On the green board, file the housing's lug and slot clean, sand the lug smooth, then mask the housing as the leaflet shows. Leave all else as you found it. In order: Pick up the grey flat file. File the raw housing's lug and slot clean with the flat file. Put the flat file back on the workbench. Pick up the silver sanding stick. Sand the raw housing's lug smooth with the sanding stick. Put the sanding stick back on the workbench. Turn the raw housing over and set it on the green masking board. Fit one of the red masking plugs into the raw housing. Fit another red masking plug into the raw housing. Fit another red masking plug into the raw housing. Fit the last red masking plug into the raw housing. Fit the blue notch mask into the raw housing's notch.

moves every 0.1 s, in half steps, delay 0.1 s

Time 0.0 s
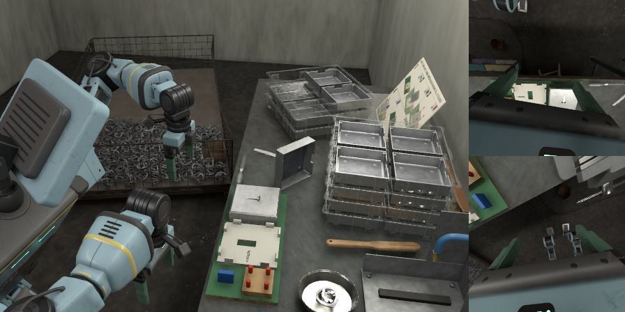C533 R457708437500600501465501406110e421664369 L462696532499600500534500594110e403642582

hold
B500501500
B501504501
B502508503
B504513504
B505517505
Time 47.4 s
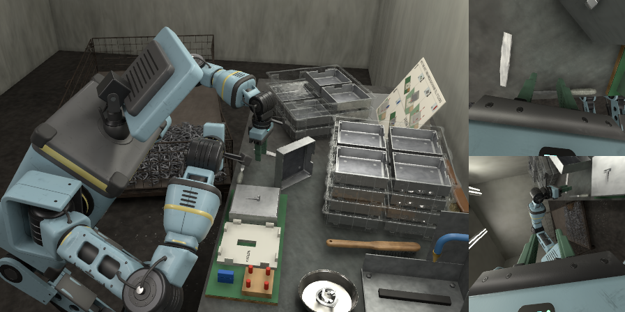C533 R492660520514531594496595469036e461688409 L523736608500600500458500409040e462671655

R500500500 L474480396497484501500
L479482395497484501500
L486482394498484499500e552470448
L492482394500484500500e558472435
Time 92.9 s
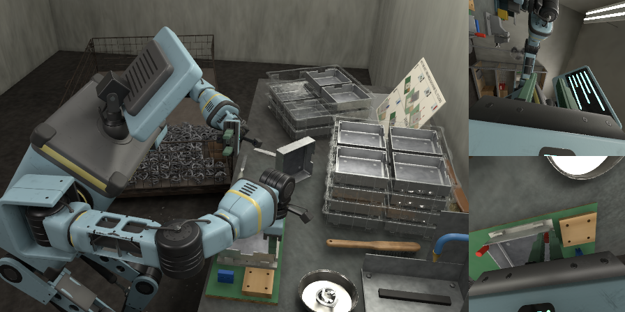C533 R527730486500600500485500401010e473677431 L494687549486469406505405531040e457684659

hold
hold
R500496500
hold
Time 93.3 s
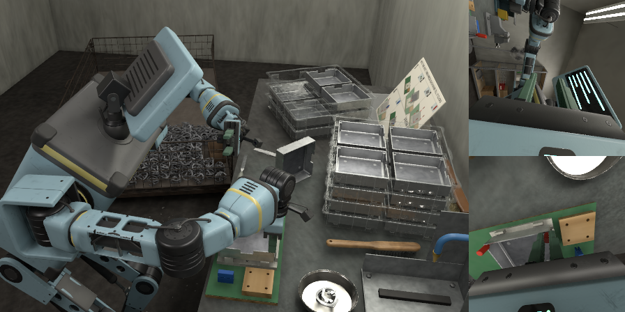C533 R527729486500600499485499401010e473676431 L495687549486469406505405531040e457684659

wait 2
R500504500
R500508500502500501516
R500508500
hold
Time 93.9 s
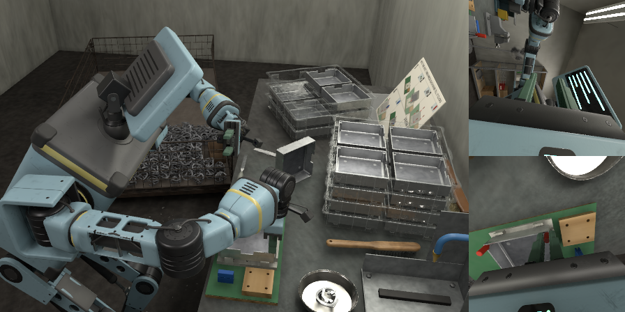C533 R527729486500600500485500401017e473677431 L495687549486469406505405531040e457684659

hold
hold
hold
R494464498
R486434493500500500508
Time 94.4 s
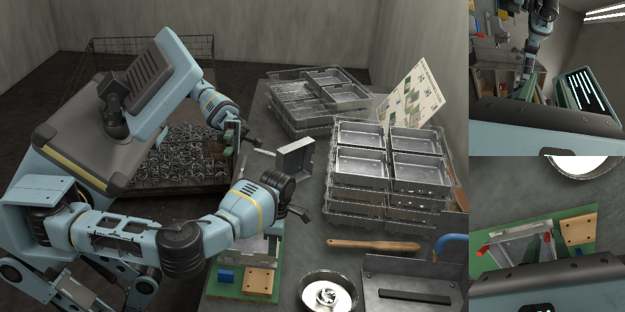C533 R527729486499600500485500401026e473677431 L495687549486469406505405531040e457684659

R454440480
R417474463
R400492453
R397500454e446492416
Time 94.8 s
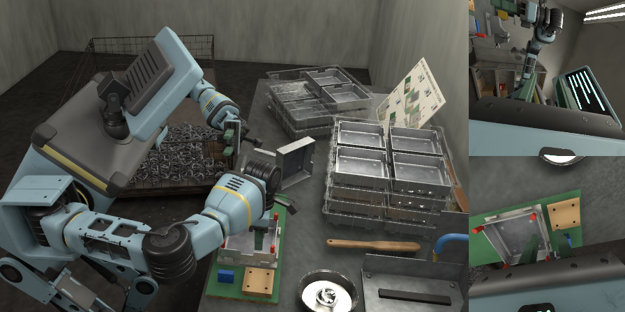C533 R515719480500600500485500401034e469672423 L495687549486469406505405531040e457684659

R404516459
R417534465
R450552479499498502500
R484556492
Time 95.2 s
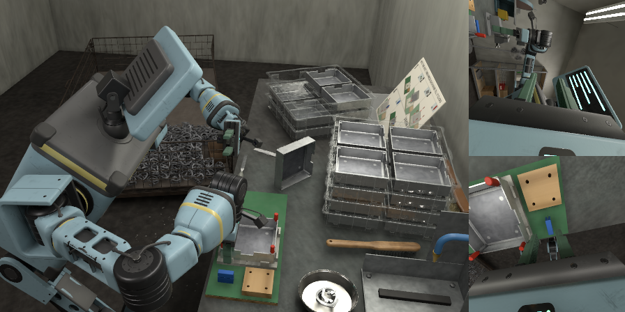C533 R496726472500600500485500401034e457674405 L494687549486469406505405531040e457683659

R498538499
hold
hold
hold
hold
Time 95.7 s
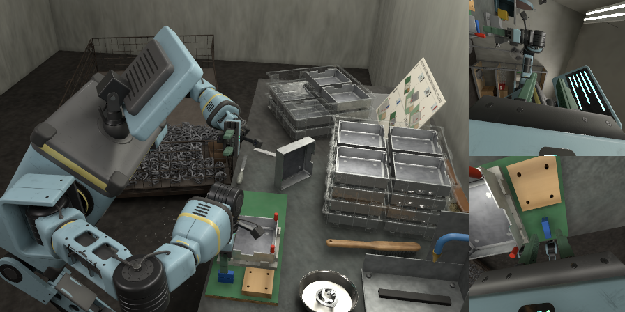C533 R495730472500600500486500401034e457677405 L495687549486469406505405531040e457683659

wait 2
R502520501500502500500
R504540501
R502548501
R501538498
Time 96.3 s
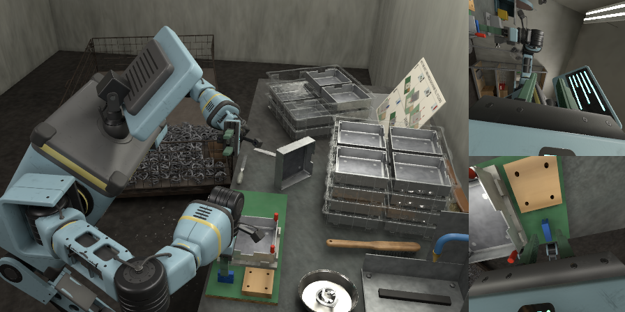C533 R496734472500600500485500401034e457679405 L495687549486469406505405531040e457683659

R498522499
hold
hold
R500500500
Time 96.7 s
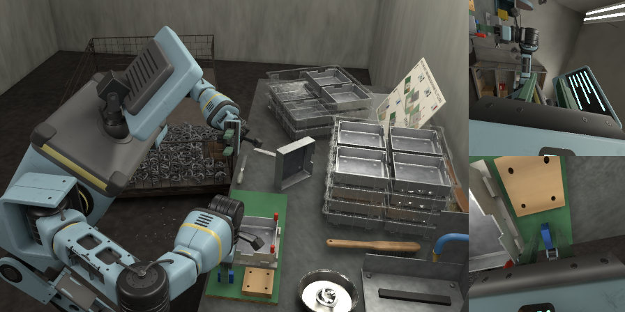C533 R496740472500600500485500401034e457682405 L495687549486469406505405531040e457683659

R500500500500500500466
hold
hold
hold
R502496501
